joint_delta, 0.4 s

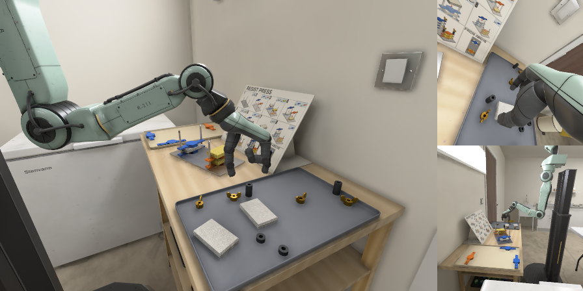R joints 24 -2 113 1 -74 -9, 524 -180 107, -2 -7 -100, 96 -29 0, 47, tips 20 11 149, 19 101 150, 8 53 90, -13 48 79. Torso joints 791. Base. Camera 247 -593 373, 39 84 -37, 90 -42 -2

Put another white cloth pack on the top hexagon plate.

R625534402656531219501t500501500i500501500m500500499r500500500 B500500500
